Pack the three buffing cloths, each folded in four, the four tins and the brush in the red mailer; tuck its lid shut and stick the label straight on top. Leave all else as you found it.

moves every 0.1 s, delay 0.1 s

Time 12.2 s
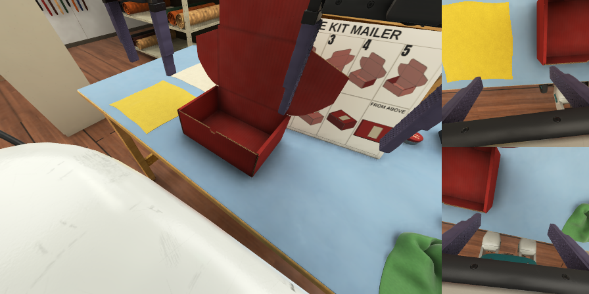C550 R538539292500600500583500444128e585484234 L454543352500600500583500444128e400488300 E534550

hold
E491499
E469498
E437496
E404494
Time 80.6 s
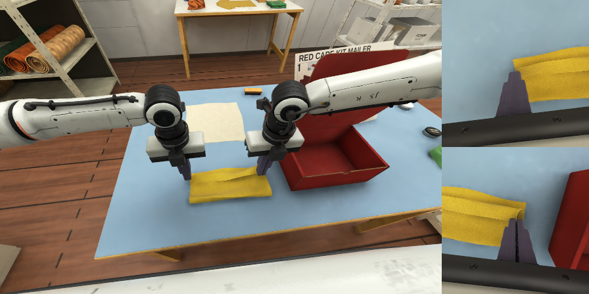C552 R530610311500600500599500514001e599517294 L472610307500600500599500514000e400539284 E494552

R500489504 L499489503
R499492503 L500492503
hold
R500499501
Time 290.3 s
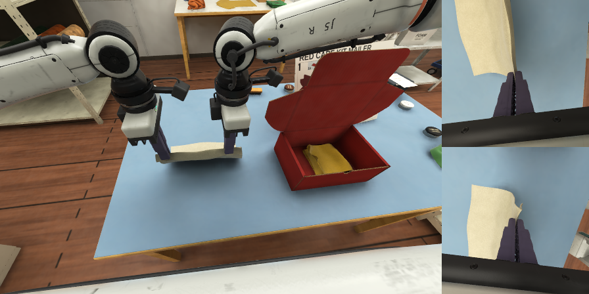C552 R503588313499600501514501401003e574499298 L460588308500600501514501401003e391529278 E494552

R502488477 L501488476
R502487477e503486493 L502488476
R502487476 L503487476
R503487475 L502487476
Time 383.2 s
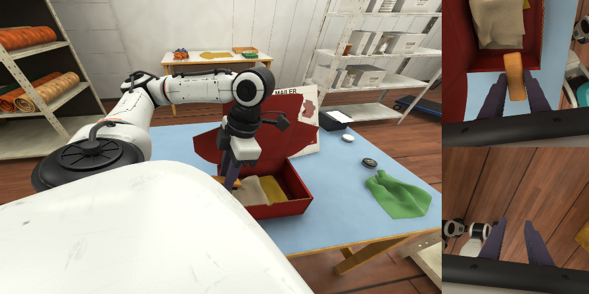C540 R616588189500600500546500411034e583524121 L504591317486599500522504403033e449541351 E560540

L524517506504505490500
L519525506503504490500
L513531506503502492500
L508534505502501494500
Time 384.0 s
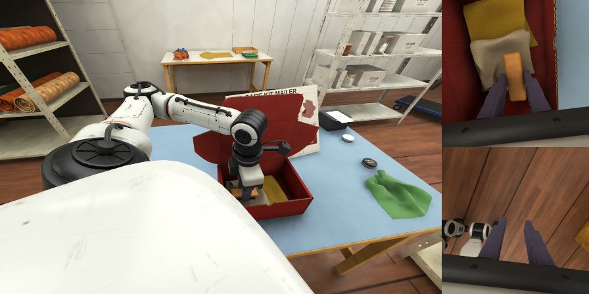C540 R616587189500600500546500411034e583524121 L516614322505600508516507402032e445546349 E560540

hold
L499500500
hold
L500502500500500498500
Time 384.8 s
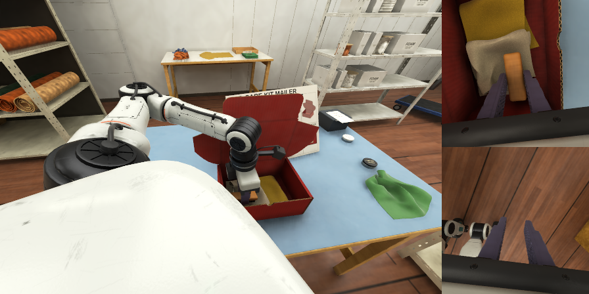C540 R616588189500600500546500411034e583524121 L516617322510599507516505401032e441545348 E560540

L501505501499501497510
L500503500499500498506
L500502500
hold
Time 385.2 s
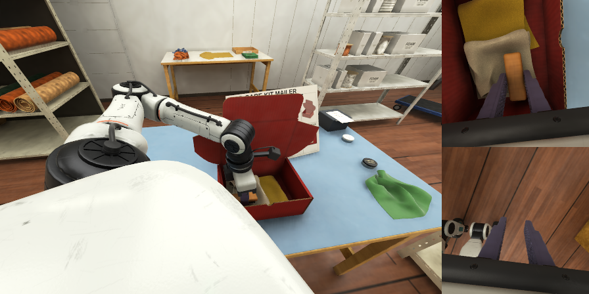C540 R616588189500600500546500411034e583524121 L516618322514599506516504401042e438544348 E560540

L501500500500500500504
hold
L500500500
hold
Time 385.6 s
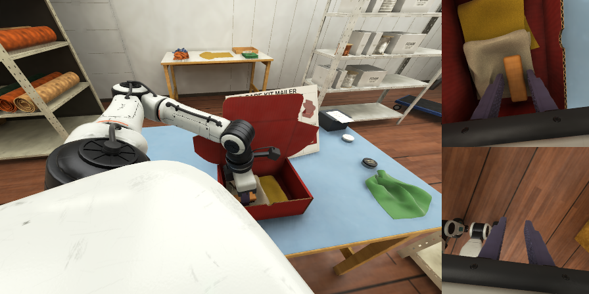C540 R616588189500600500546500411034e583524121 L516618322514599506516504401046e438544348 E560540

hold
L500499500
hold
hold
hold
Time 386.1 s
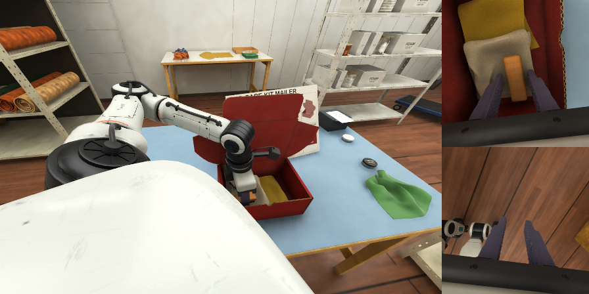C540 R616588189500600500546500411034e583524121 L516618322514599506516504401046e438544348 E560540

L499486499500500503500
L498472498500500505500
L497464497500500507500
L495461496500499508500
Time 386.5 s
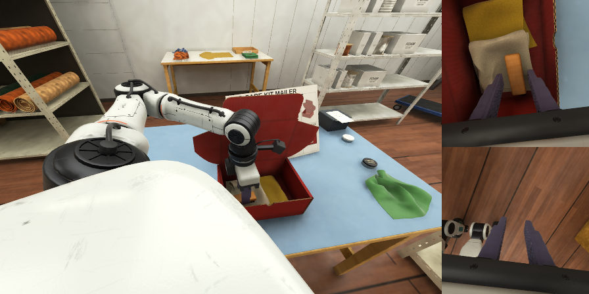C540 R616588189500600500546500411034e583524121 L515608321507600506516505401046e442544349 E560540

L490461494499498510500
L484466493498497512500
L478476493498496512500
L472485494497495511500
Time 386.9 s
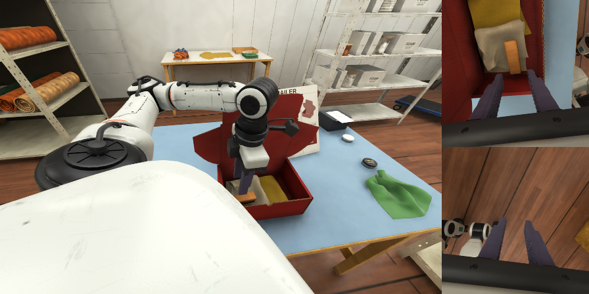C540 R616588189500600500546500411034e583524121 L509594318492600504519505402046e450543351 E560540

L465491494495494510500
L460493493493494510500
L459495493493494507500
L460497494493495504500
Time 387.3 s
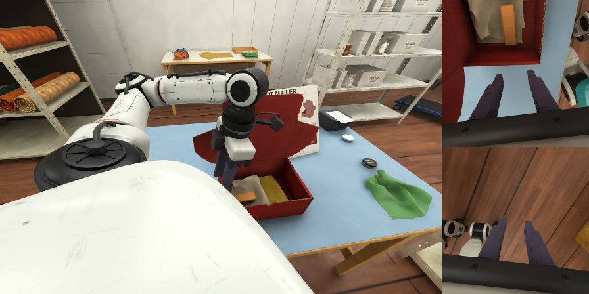C540 R616588189500600500546500411034e583524121 L492590315479598494527500404046e438539348 E560540

L463499498491496501500
L465500503490497499500
L467500510489497497500e446481462
L468501516489497496500e453485460
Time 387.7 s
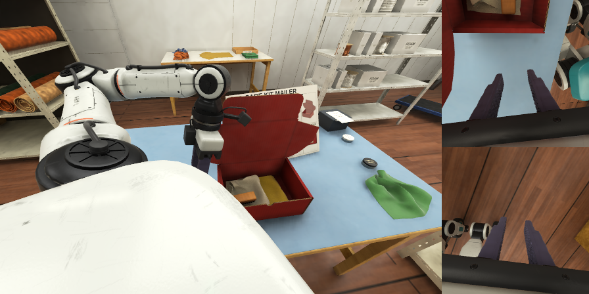C540 R616588189500600500546500411034e583524121 L477590317482596478532485407046e414531334 E560540

L472501521492497496500
L475501524496499497500
L479502527500501495500
L482503530503501493503
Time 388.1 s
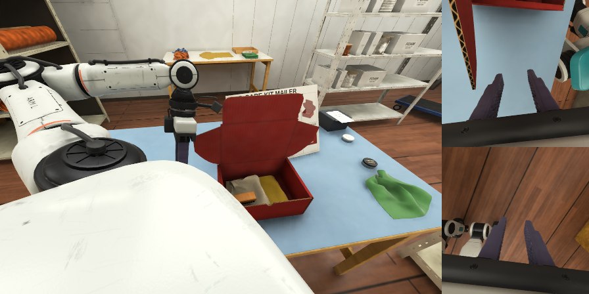C540 R616587189500600500546500411034e583524121 L466591327489595470533475409046e402526321 E560540

L484503533504501491500
L487503535504502489505e487506482
L490504536504501490500
L494504536504500492508
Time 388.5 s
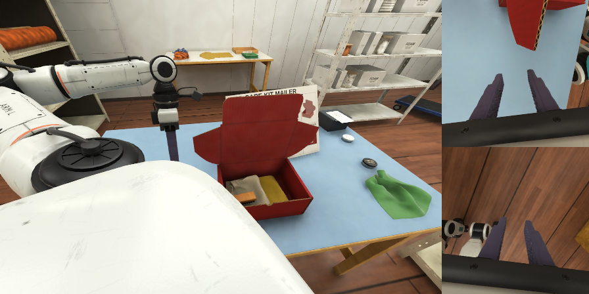C540 R616588189500600500546500411034e583524121 L460592342504597475528475407046e397528314 E560540

L497505537506499494500
L499506539507498495511
L500507539508497497500
L501508540510497498503
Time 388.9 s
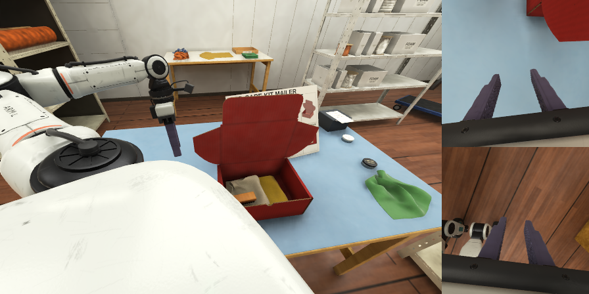C540 R616588189500600500546500411034e583524121 L459595358512598484528481406057e398529316 E560540

L502508540511497498500
L503508540510497498503e504506507
L504509539510497498500
L505509537509496497503
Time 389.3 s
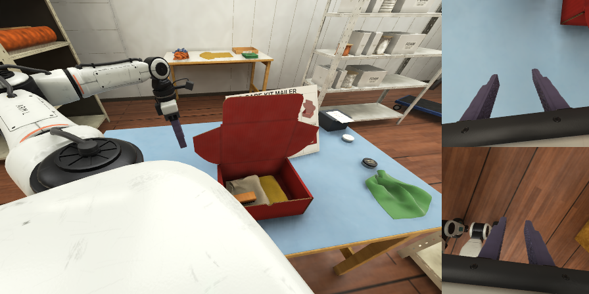C540 R615587189500600500546500411034e583524121 L460598376515599499532494406064e401530319 E560540

L507508534508496496500
L509508532507496495500
L512508532506496493500
L515509531505496492500
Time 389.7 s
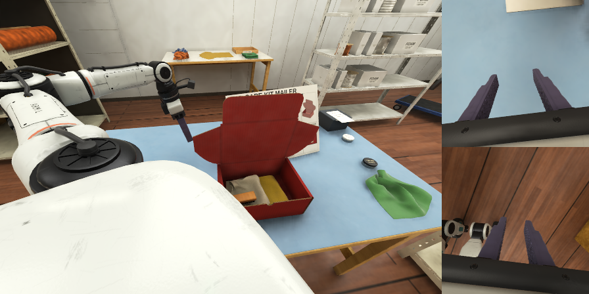C540 R616587189500600500546500411034e583524121 L464602390523597510538500407067e404532324 E560540

L520508530505496491500
L524508530505496490503
L526508530505496489500
L528508529505496489500
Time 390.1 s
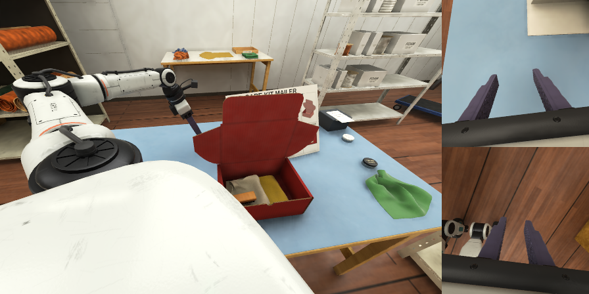C540 R616587189500600500546500411034e583524121 L473606404536592517543500410067e409534329 E560540

L530508527505496490500
L532507526505496490500
L532506525505496490500
L531505524505496491500
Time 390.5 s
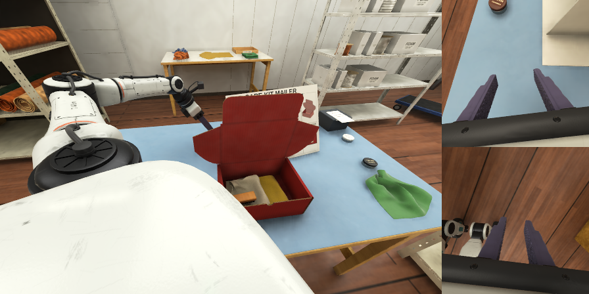C540 R616587189500600500546500411034e583524121 L487609416548584526548500412070e416537336 E560540

L534505523505497492500
L537505522505497493500
L539504522504497493503
L539503521504497494500
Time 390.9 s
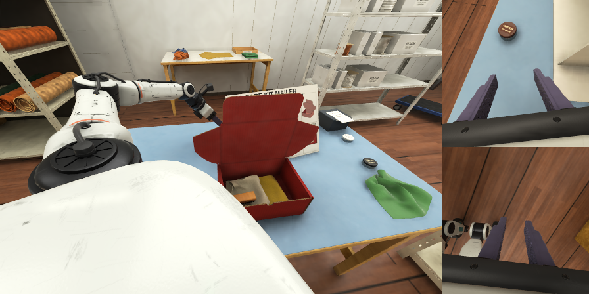C540 R616587189500600500546500411034e583524121 L503611426555576533552500415070e426538343 E560540

L532502517504497495500
L522502511502498497500
L511501505501499498500
hold
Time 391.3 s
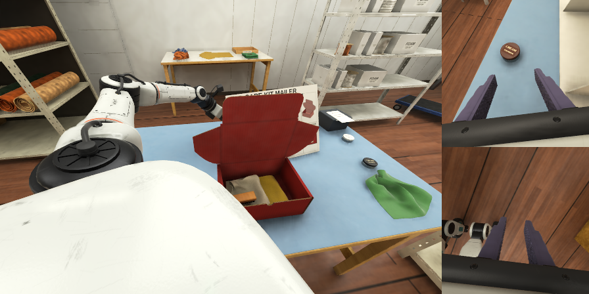C540 R616587189500600500546500411034e583524121 L513612431558572538554500416073e434540346 E560540

hold
hold
hold
hold
L503502502
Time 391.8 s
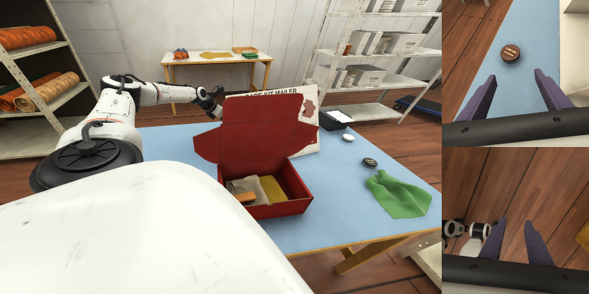C540 R616587189500600500546500411034e583524121 L513612431558572538555500416073e434540346 E560540

L506503505500499500500
L511506510e517500507
L514508513500498500500
L517507514
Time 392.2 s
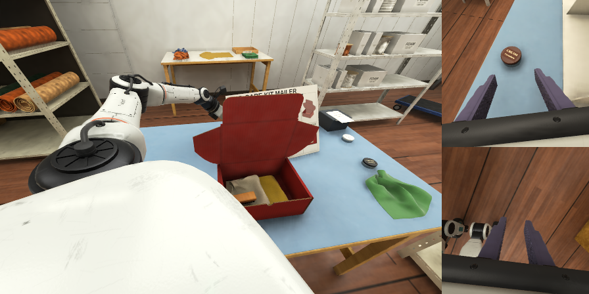C540 R616587189500600500546500411034e583524121 L517614435558572539556500417073e441541349 E560540

L516510513
L515508512500499500500
L513507510
L512507509
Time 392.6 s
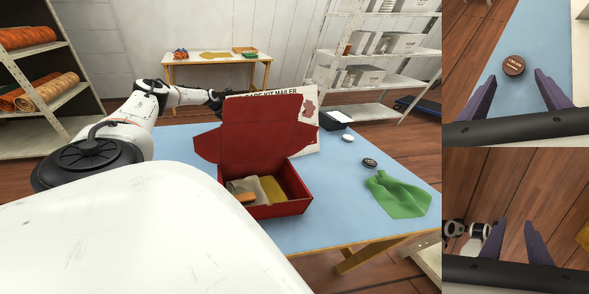C540 R616588189500600500546500411034e583524121 L524618440558572539557499418073e452545351 E560540

L512507509501499500497
L512506508
L510506507
L507505505
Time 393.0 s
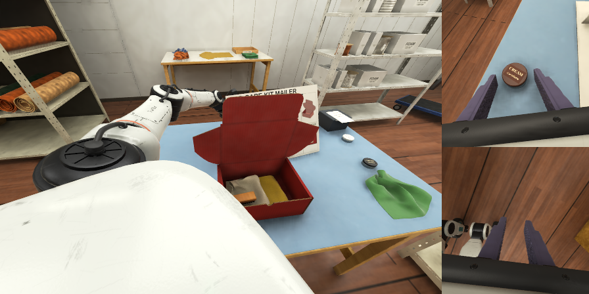C540 R616588189500600500546500411034e583524121 L529621444557572540557500418070e461549351 E560540

L505503503
hold
hold
L500501500500500500489
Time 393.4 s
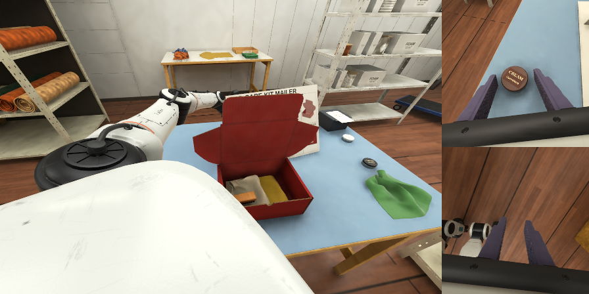C540 R616588189500600500546500411034e583524121 L530622444557572540558500418070e464550351 E560540

hold
L500500500
hold
L500500500500500500488
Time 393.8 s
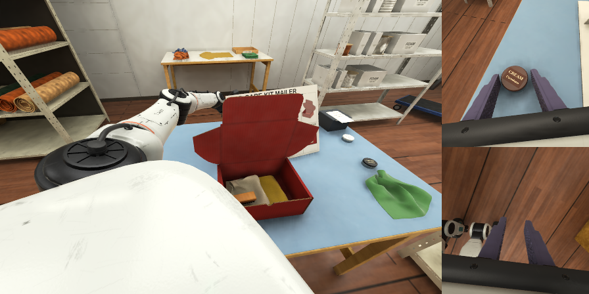C540 R616588189500600500546500411034e583524121 L530622444557572540557500418059e464550351 E560540

L500500500
hold
L500500500500500500490
hold
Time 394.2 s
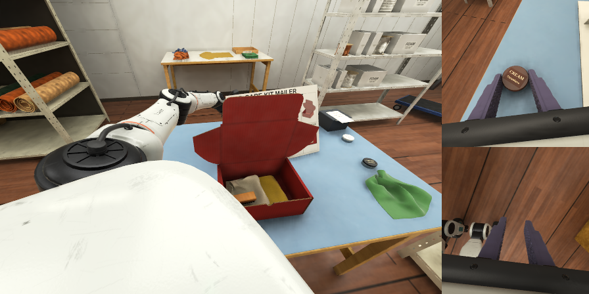C540 R616588189500600500546500411034e583524121 L530622444557572540557500418048e464550351 E560540

hold
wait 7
L490490494
L479481486
L471479481
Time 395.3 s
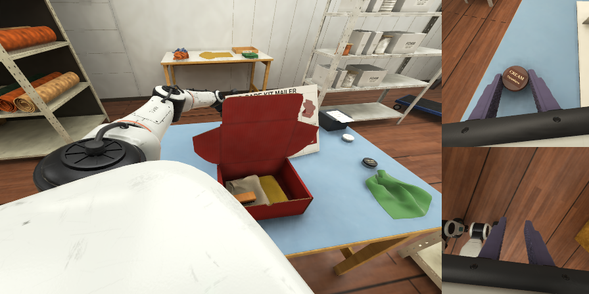C540 R616588189500600500546500411034e583524121 L525618442557572541558500418048e454545351 E560540

L470484479499501501500
L469489480498502502500
L467491480497502503500
L466492480497502503500
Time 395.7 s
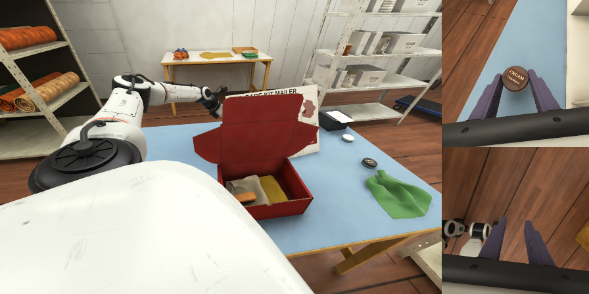C540 R616588189500600500546500411034e583524121 L512612433555574538557500418048e435540347 E560540

L466493479497501504500
L467493479497501505500
L467493478496502505500
L468493477496502505500
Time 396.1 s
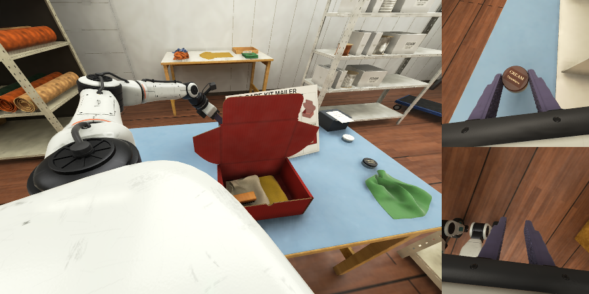C540 R616588189500600500546500411034e583524121 L497609423551579534555500417048e422538340 E560540

L469493476496501505500
L468493475495501507500
L468493474495501508500e479499483
L468493472495501508500
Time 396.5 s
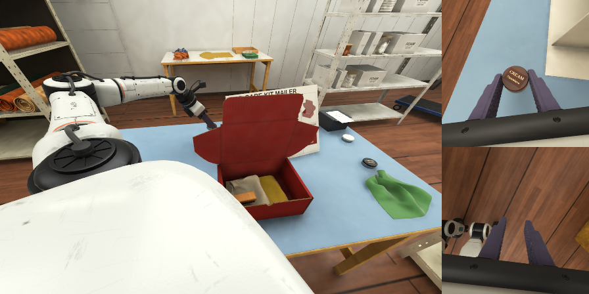C540 R616587189500600500546500411034e583524121 L483606412543586528554501416048e411536332 E560540

L468493471494501508500
L469493470494501509500
L471493469494501509500
L474493469493501509500
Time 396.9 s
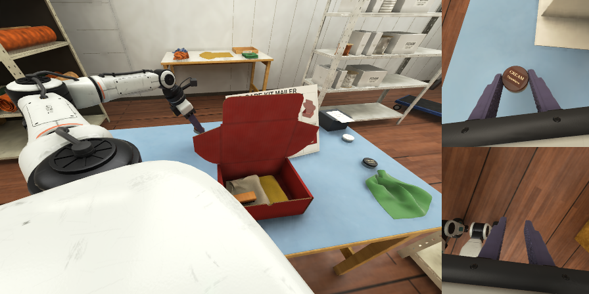C540 R616587189500600500546500411034e583524121 L470602399532592521553501415048e404534324 E560540

L478493469493501509500
L483493468494502509500e491496488
L487492467494501508500
L490492465493501506500
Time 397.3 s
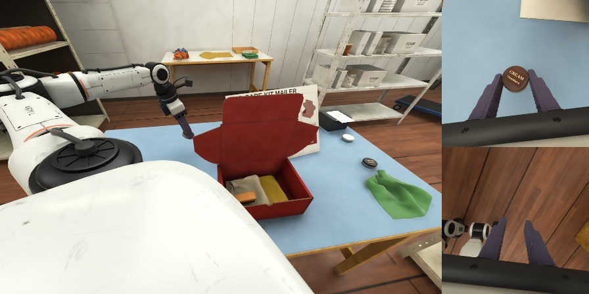C540 R616587189500600500546500411034e583524121 L461599385520597513552500414048e400531319 E560540

L492493462491501505500
L493492460490500504500
L495492459489500503500
L497492457488499502500
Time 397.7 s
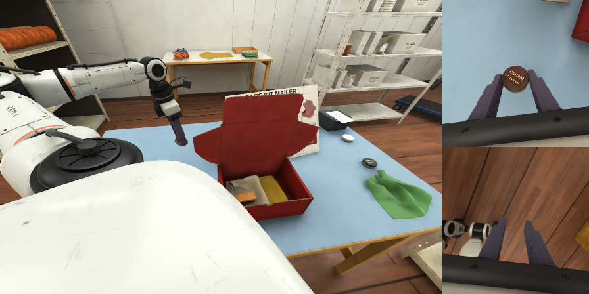C540 R616588189500600500546500411034e583524121 L458596368514599500552492415048e397529314 E560540

L498492456488499502500e496498492
L499492457489500503500e497500494
L501493458490500504500
L504494460491500506500
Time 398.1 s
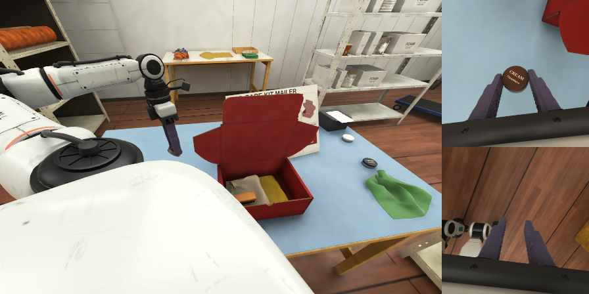C540 R616587189500600500546500411034e583524121 L458593349509598484553482417048e395528310 E560540

L506495461492501508500
L511496462493501509500
L515496463494501510500
L518496465495501510500e516502526
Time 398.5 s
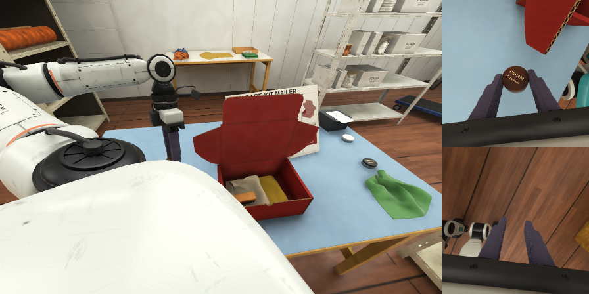C540 R616588189500600500546500411034e583524121 L462590332495597475555482419048e398525315 E560540

L521496468497501508500e519505528
L524496473499501505500e521507528
L526497477502501504500
L531497480505501503500
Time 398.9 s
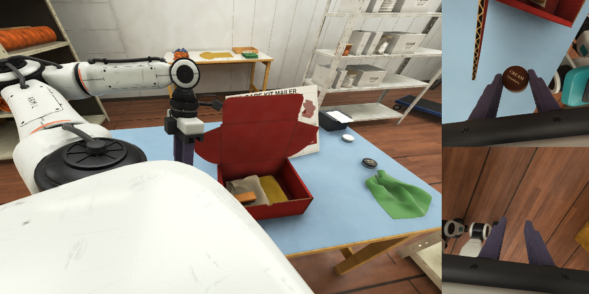C540 R616588189500600500546500411034e583524121 L472589320485596475555487418048e408528328 E560540

L534497483507501503500
L536497487507501502500
L538497490506500501500
L542497493505500497500
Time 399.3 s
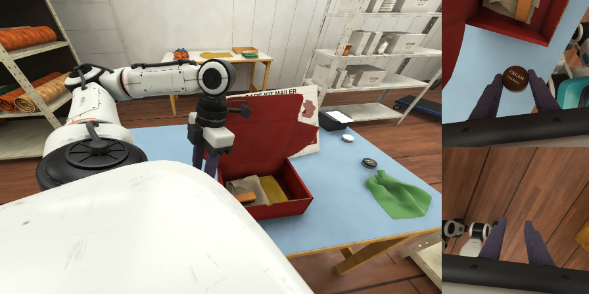C540 R616588189500600500546500411034e583524121 L488588314481597486554498416048e430536344 E560540

L545496497505500493500
L542496499505499491500
L535497500505499491500
L520499501503500494500
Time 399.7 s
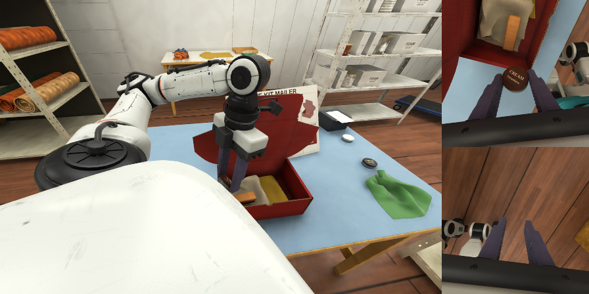C540 R616588189500600500546500411034e583524121 L506586314492599493555499416048e447541350 E560540

hold
L500500500
hold
hold
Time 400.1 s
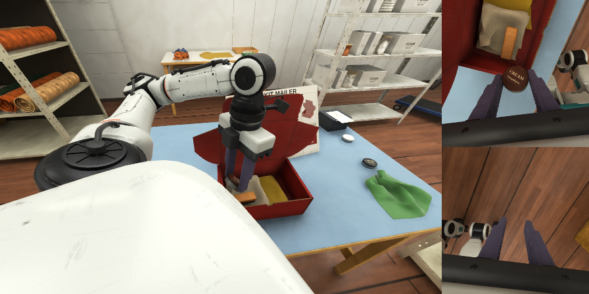C540 R616588189500600500546500411034e583524121 L507586314494600494555498416048e448542350 E560540

Le498492500
Le496488500
Le496488500
Re500498501 Le496489499
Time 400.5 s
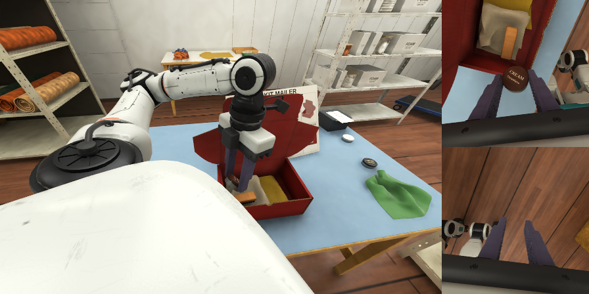C540 R616588189500600500546500411034e583524121 L507586314494600494555498416048e446538350 E560540

Le496489498
Le496491499
Le497489498
hold
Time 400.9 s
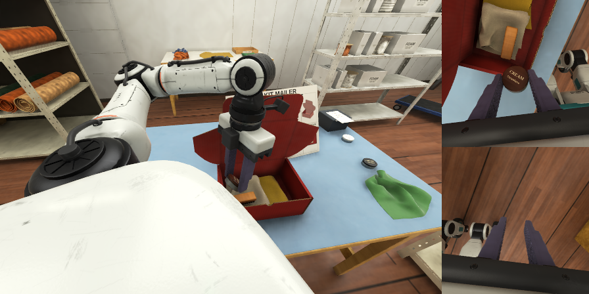C540 R616588189500600500546500411034e583524121 L507586314494600494555498416048e445533350 E560540

Le497492499
Le498488498
Le497488498
Le497490498
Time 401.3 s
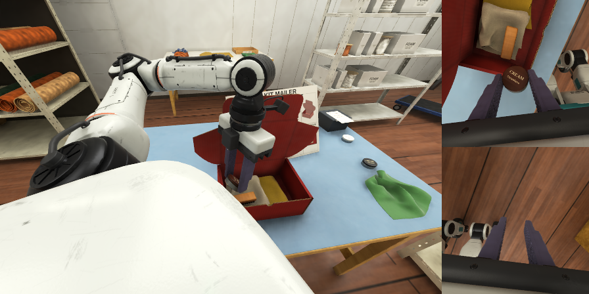C540 R615588189500600500546500411034e583524121 L507586314494600494555498416048e444529349 E560540

Le498490498
Le498490498
Le498490498
hold
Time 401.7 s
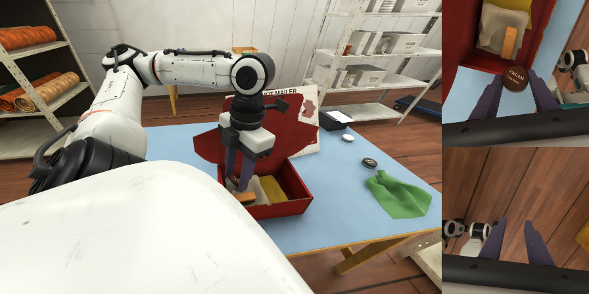C540 R616587189500600500546500411034e583523121 L507586314494600494555498416048e443524348 E560540

Le499495499
hold
hold
L501499500
